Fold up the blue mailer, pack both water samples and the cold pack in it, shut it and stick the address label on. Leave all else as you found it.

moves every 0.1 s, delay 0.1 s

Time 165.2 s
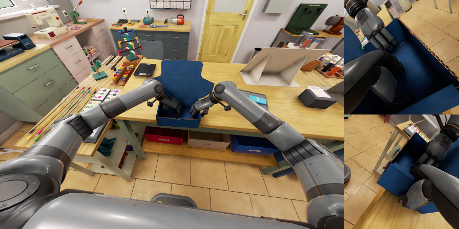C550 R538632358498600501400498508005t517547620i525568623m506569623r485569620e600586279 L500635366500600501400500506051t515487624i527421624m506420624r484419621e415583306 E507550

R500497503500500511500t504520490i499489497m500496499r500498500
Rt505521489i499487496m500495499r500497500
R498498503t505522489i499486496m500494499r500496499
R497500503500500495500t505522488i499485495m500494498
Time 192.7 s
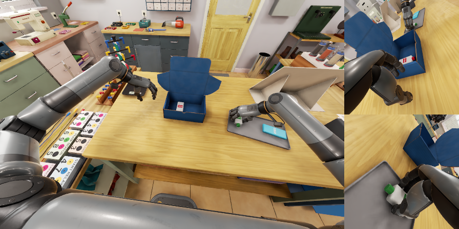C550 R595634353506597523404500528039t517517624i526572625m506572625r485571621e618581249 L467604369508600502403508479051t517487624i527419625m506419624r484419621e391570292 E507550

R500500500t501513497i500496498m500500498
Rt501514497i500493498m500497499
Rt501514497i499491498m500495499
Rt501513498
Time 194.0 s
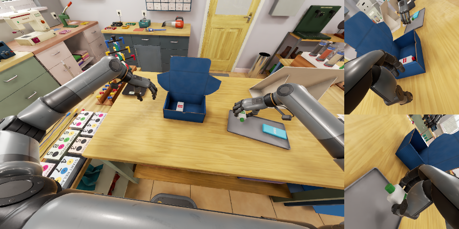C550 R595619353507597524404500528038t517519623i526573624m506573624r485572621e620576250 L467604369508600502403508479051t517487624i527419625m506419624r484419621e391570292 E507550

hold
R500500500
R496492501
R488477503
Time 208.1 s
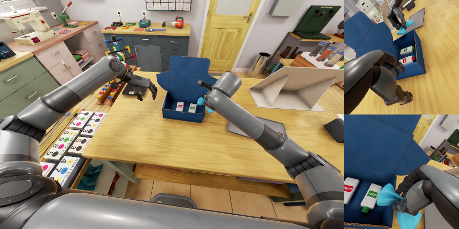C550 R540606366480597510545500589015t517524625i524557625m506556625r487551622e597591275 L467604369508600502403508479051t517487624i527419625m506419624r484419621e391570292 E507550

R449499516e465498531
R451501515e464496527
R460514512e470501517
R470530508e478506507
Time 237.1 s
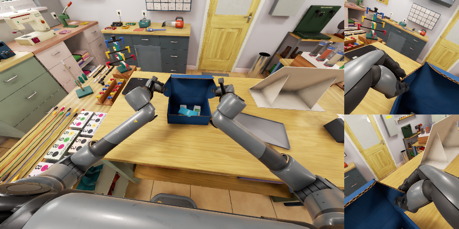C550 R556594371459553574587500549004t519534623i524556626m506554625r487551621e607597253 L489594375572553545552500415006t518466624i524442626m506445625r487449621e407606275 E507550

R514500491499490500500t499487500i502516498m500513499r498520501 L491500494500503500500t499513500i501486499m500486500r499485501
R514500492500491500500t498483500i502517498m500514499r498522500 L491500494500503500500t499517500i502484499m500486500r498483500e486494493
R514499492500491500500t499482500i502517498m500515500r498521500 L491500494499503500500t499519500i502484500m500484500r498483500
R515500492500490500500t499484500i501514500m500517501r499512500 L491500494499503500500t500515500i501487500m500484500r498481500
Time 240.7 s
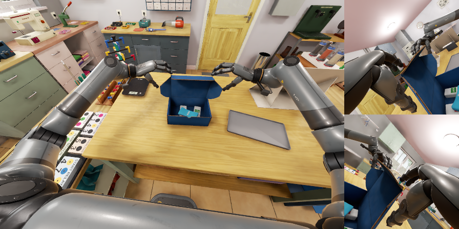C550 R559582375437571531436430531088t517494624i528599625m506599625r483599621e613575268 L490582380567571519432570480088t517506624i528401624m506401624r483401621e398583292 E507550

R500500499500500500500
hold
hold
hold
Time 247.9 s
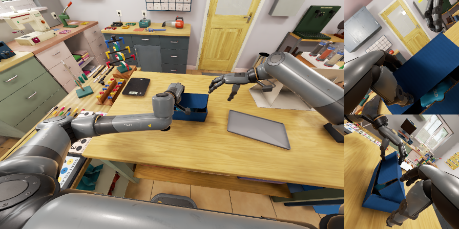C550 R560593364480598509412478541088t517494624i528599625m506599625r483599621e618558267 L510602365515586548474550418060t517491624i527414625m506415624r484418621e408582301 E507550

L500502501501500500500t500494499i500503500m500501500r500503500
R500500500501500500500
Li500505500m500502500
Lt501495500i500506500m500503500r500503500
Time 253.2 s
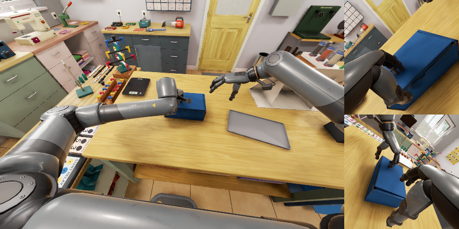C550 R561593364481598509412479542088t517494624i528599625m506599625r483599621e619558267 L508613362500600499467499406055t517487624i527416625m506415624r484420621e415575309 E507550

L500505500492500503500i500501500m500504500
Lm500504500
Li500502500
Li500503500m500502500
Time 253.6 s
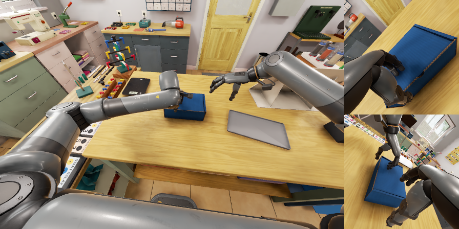C550 R561593364481598510412479542088t517494624i528599625m506599625r483599621e619558267 L508614362497600491467490406053t517486624i527415624m506419625r484420621e416574310 E507550

R502500499499502500500t500502500i500498500m500497500r500498500 L501505499
R511498491495509499500t500505500i500496500m500495500r500495500 L507505494499499500500i500504501
R521495483491518498500i500496500m500495500 L515505487499497500500e510501504
R526493478490522498500t500504500i500496500m500495500r500495500 L519505484499497501500e514502505
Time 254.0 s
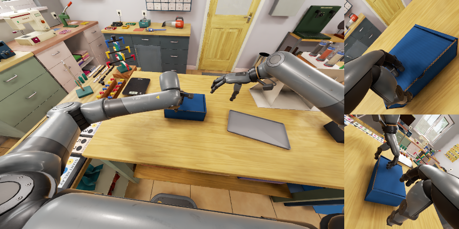C550 R564593361483598506416482551082t517498624i528596625m506596625r483596621e622555261 L511614361498600491469491405051t517486624i527418625m506420624r484420621e419574311 E507550

R527493477490522499500t500504500i500496500 L520505484499497501500
R527494479489522499500i500499500m500499500 L519505485499497501500
R526494480489522498500t500512501i500494501m500497500r500499500 L518505486499497501500i500499500
R526494480489522498500t500501500i500499500m500499500 L518505486499497501500i500498500
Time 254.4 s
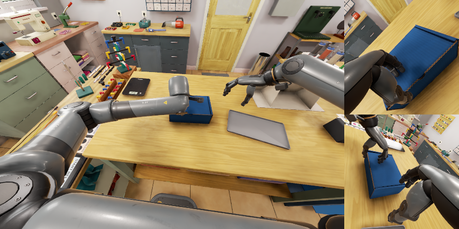C550 R575590351485599496438494578074t517502624i528592625m506592625r483592621e625544248 L518614354498600491473491404050t517486624i527419625m506420624r484420621e425576313 E507550

R526494479489522498500t500508500i500495500m500496500 L519505485498496501500
R527494479489522498500t500495499i500502499m500501500 L520505485498496500500i500498500
R528494479489522498500m500501500 L520505485499497500500i500498500
R527494479490522498500 L519505485499497501500
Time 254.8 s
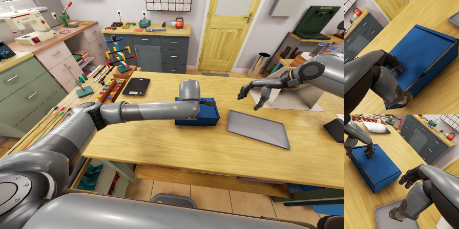C550 R587588341484598485467509594067t517506624i527590625m506590625r483592621e625534238 L526614348498600491479490403051t517486624i527418625m506420624r484420621e433578314 E507550

R526493479490522498500 L518505485499497501500
R526494479489522498500 L519505485499497500500e519501502
R527494479489522498500 L518502487499497500500
R528494479489522498500 L511486492
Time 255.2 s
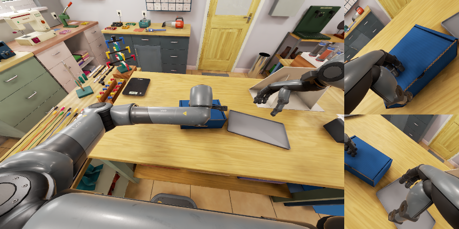C550 R598585331480595475500525597072t517503624i528591625m506591625r483592621e623525229 L534614342499600491483491402051t517486624i527416625m506420624r484420621e441578315 E507550

R528494479489522498500 L501469497
R527493478489522498500 L488460500i500502500
R526493477489522498500 L475463501i500503500
R525493477489521498500 L467470502i500504500
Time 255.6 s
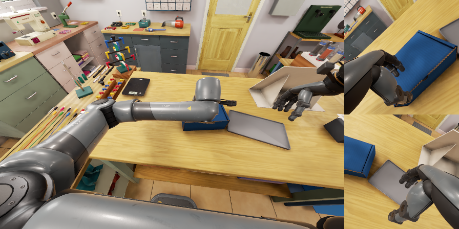C550 R610582321472591468531540586072t517503624i528591625m506591625r483592621e619520223 L532602340499599490484490402051t517486624i527417625m506420624r484420621e438574316 E507550

R526494478489521498500 L464474502e469484500
R527494478490522498500 L464476502e465475500
R525494479490520498500 L466477502e466474498
R515496487494512498500 L479485501e480484498
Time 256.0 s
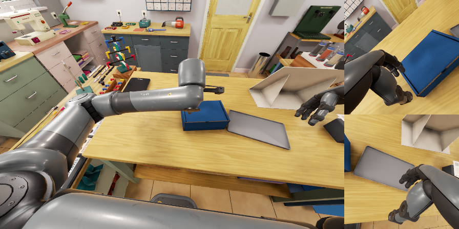C550 R621580311463586465557551564072t517503624i528591625m506591625r483592621e617516221 L517591341499600490484490402049t517486624i527420625m506420624r484420621e424566315 E507550

R506498495498504499500 L492494500e493493499
R501500500
hold
hold
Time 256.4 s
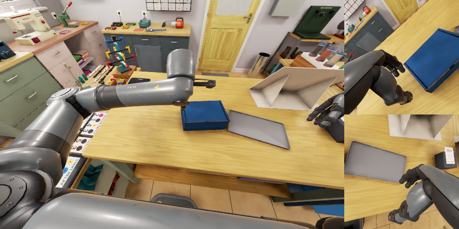C550 R624579309461585464562553558072t517503624i528591625m506591625r483592621e617516221 L513588342499599490484490402049t517486624i527420625m506420624r484420621e422564315 E507550

hold
B500500504
B500500518
B500500537
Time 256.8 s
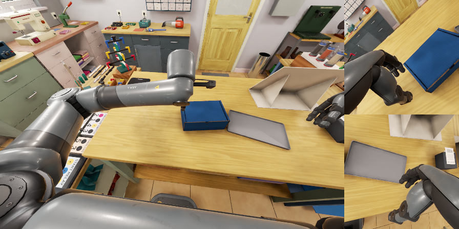C550 R624579309461585464562553558072t517503624i528591625m506591625r483592621e617516222 L513588342498599490484490402049t517486624i527420625m506420624r484420621e421564315 E507550

R498500502 L498501501500499500500 B501500554
B501500562
B501500563
B500500557
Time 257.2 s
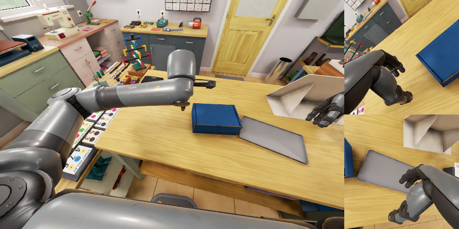C550 R624579309461585464562553558072t517503624i528591625m506591625r483592621e617516221 L513588342498599490485490402049t517486624i527420625m506420624r484420621e422564315 E507550

B500500545
B500500528
hold
R502501498 L502500500 B500500500
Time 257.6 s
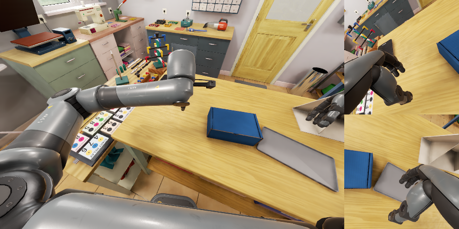C550 R624579309461585464562553558072t517503624i528591625m506591625r483592621e618516221 L513588342499599490485490402049t517486624i527420625m506420624r484420621e422565315 E507550

B500500500
B500500503
B500500506
B500500508
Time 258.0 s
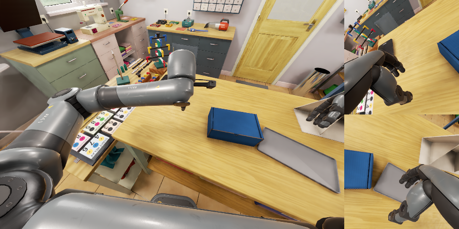C550 R624579309461585464562553558072t517503624i528591625m506591625r483592621e617516221 L513588342498599490485490402049t517486624i527420625m506420624r484420621e422564315 E507550

B500500510
B501500511
B501500512
B500500513
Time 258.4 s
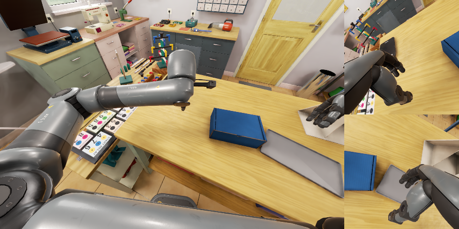C550 R624579309461585464562553558072t517503624i528591625m506591625r483592621e617516221 L513588342498599490485490402049t517486624i527420625m506420624r484420621e422564315 E507550

B500500514
B500500515
B500500515
B500500515
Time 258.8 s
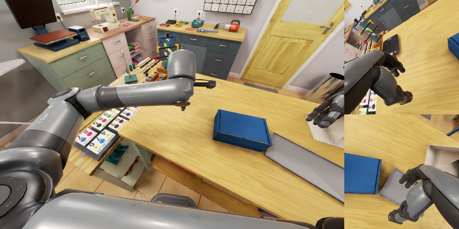C550 R624579309461585464562553558072t517503624i528591625m506591625r483592621e617516221 L513588342498599490485490402049t517486624i527420625m506420624r484420621e421564315 E507550

B500500516
B500500517
B500500518
B500500518
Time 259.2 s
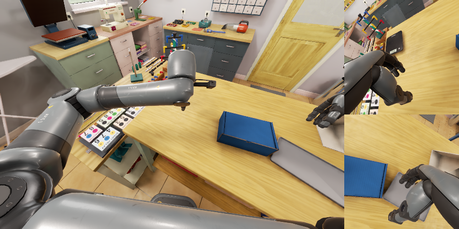C550 R624579309461585464562553558072t517503624i528591625m506591625r483592621e617516221 L513588342498599490485490402049t517486624i527420625m506420624r484420621e421564315 E507550

B500500518
B501500518
B501500518
B500500517
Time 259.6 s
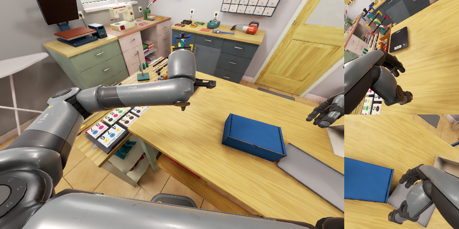C550 R624579309461585464562553558072t517503624i528591625m506591625r483592621e617516221 L513588342498599490485490402049t517486624i527420625m506420624r484420621e421564315 E507550

B500500516
L500499499 B500500516
B500500515
B500500515
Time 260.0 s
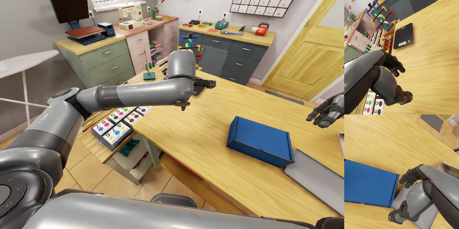C550 R624579309461585464562553558072t517503624i528591625m506591625r483592621e617516221 L513588342498599490485490402049t517486624i527420625m506420624r484420621e422564315 E507550

B500500514
B500500513
B500500511
B500500510
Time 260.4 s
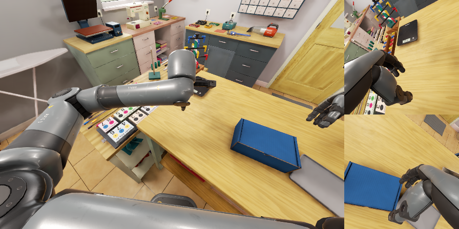C550 R624579309461585464562553558072t517503624i528591625m506591625r483592621e617516221 L513588342498599490485490402049t517486624i527420625m506420624r484420621e422564315 E507550

B500500509
B500500508
B500500506
B500500505
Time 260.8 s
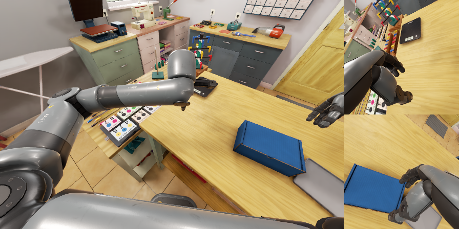C550 R624579309461585464562553558072t517503624i528591625m506591625r483592621e617516221 L513588342498599490485490402049t517486624i527420625m506420624r484420621e422564315 E507550

hold
B500500502
hold
hold
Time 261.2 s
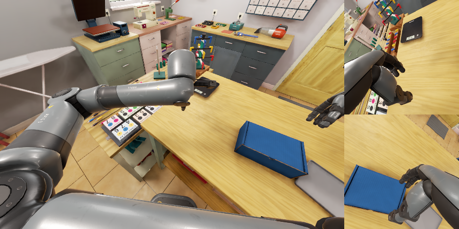C550 R624579309461585464562553558072t517503624i528591625m506591625r483592621e617516221 L513588342498599490485490402049t517486624i527420625m506420624r484420621e422564315 E507550

hold
hold
hold
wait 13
B499500501
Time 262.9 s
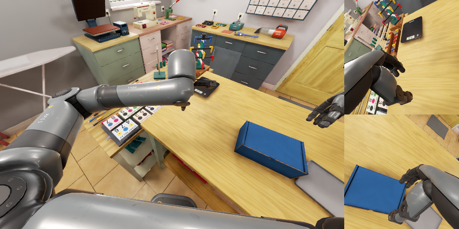C550 R624579309461585464562553558072t517503624i528591625m506591625r483592621e617516220 L513588342498599490485490402049t517486624i527420625m506420624r484420621e422564315 E507550

B496500506
B491500516
B485500528
R498498499 L498499498 B478499538
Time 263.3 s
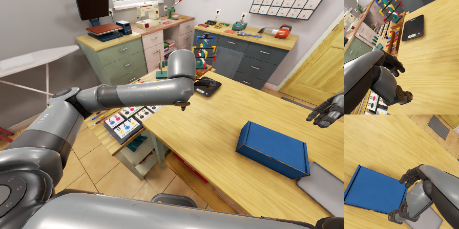C550 R624580309461585464562553558072t517503624i528591625m506591625r483592621e617516220 L513588341498599490485490402049t517486624i527420625m506420624r484420621e422564315 E507550

L497499498 B472499547
R498499499 B467498556
B464498562
B459497568
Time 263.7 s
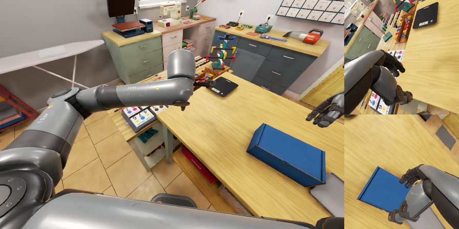C550 R624579309461585464562553558072t517503624i528591625m506591625r483592621e617516221 L513588342498599490485490402049t517486624i527420625m506420624r484420621e422564315 E507550

B457497572
B454497577
R499499499 L499499499 B452496579
B451496580
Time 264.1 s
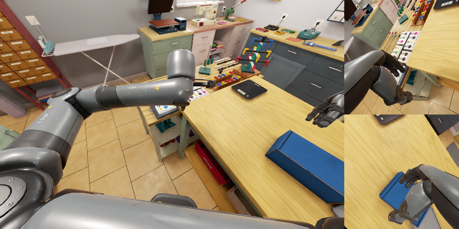C550 R624579309461585464562553558072t517503624i528591625m506591625r483592621e618516221 L513588342498599490485490402049t517486624i527420625m506420624r484420621e422564315 E507550

B452496580
B454496576
B456497573
B458497568
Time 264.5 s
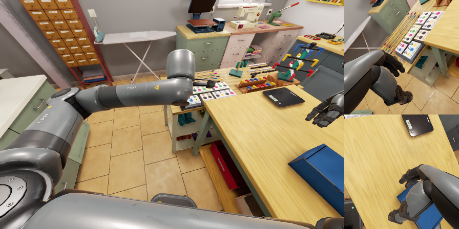C550 R624579309461585464562553558072t517503624i528591625m506591625r483592621e618516221 L513588342499599490485490402049t517486624i527420625m506420624r484420621e422564315 E507550

B462497562
B466498556
R501500500 L501500500 B472498546
B477499536
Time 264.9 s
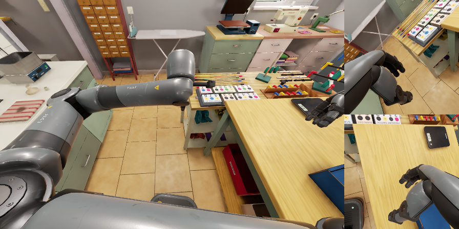C550 R624579310461585464562552558072t517503624i528591625m506591625r483592621e618516221 L513588342499599490485490402049t517486624i527420625m506420624r484420621e422565316 E507550

R502501501 B483499528
R502501500 L502501501 B488499519
B494499510
R501501500 L501500501 B494499498
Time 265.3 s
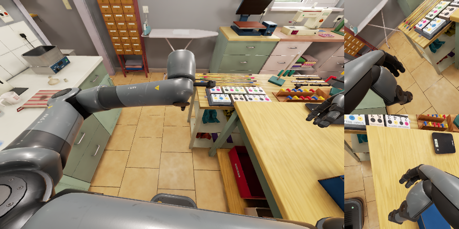C550 R624579309461585464562553558072t517503624i528591625m506591625r483592621e617516221 L513588342498599490485490402049t517486624i527420625m506420624r484420621e422565316 E507550

B487499487
B474500473
L501498495 B462501458
R501497491 B452502445
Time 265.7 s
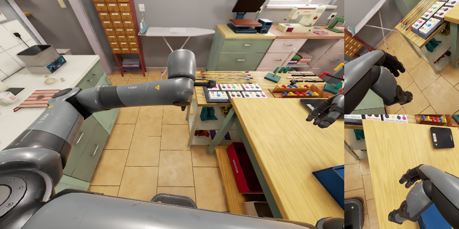C551 R624580308461585463562553558072t517503624i528591625m506591625r483592621e617516218 L513589341499599489485489402049t517486624i527420625m506420624r484420621e422564313 E507550

B444503438
R500498495 B439504433
L499500501 B435505429
B434505429
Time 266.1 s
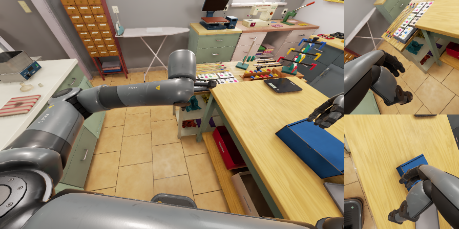C550 R624579308461585464562553558072t517503624i528591625m506591625r483592621e617516220 L514588341498599490485490402049t517486624i527420625m506420624r484420621e422564315 E507550

B436505433
B439505438
B444504444
B452503454
